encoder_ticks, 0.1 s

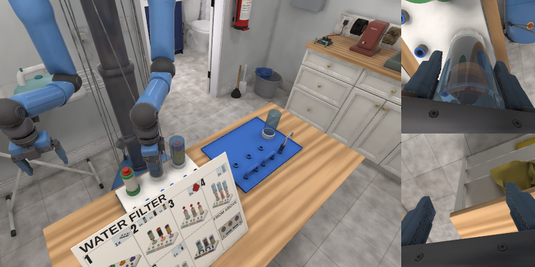R joints 25 -7 120 0 -113 -25, 351 -343 148, 0 0 -100, 0 100 0, 94. L joints -30 18 83 0 -101 101, 482 -19 115, 0 0 -100, -94 34 0, 66. Torso joints 843. Base. Camera 973 -104 727, -63 35 -70, 47 88 2
2334,1968,3412,2047,766,1763,94,1703,2254,2991,2047,895,3193,66,843,0,0,2048

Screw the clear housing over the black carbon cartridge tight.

2334,1967,3412,2047,766,1762,94,1703,2254,2993,2047,894,3192,53,843,0,0,2048
